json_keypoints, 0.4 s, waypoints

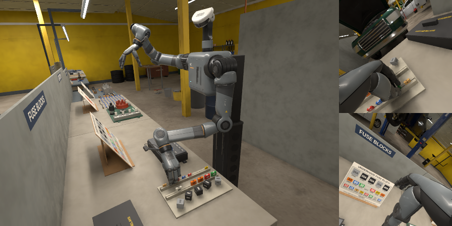R 505 -161 547, 0 0 -100, 100 0 0, 96, tips 17 -13 122, 29 106 123, 6 107 125, -18 107 121. L 427 364 42, -1 10 -100, 19 -98 -10, 3, tips 16 -36 124, 24 -56 125, 6 -55 125, -13 -41 66. Base. Camera 587 1027 626, -24 -91 -33, -96 28 -6
{"right": {"points": [504.7, -160.8, 667.2, 446.6, -160.8, 547.3, 562.6, -160.8, 547.2], "thumb": [16.8, -12.7, 121.9], "index": [29.1, 106.0, 123.5], "middle": [5.6, 107.0, 124.6], "ring": [-18.0, 106.8, 121.1]}, "left": {"points": [428.0, 352.8, 161.3, 428.7, 353.1, 40.8, 424.4, 375.5, 43.0], "thumb": [16.4, -36.5, 123.9], "index": [24.3, -56.4, 125.3], "middle": [5.6, -55.4, 125.1], "ring": [-13.1, -40.5, 66.2]}, "base": [0.0, 0.0, 0.000]}

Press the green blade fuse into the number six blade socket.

{"right": {"points": [504.6, -160.9, 667.2, 446.6, -160.9, 547.2, 562.6, -160.9, 547.2]}, "left": {"points": [427.8, 352.7, 165.9, 428.3, 354.4, 45.5, 424.5, 374.0, 47.4], "thumb": [23.9, -78.1, 98.7], "index": [22.7, -33.8, 113.9], "middle": [5.6, -34.2, 112.2], "ring": [-13.1, -40.5, 63.2]}}
